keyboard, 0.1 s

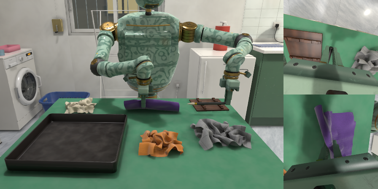R 6 431 1006, -1 98 21, 3 -21 98, 15. L 414 412 981, 0 100 0, -4 0 -100, 12. Base. Camera 479, 0 36 93, 100 1 0

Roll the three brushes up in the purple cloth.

R> f4 s7 x3 L> x8
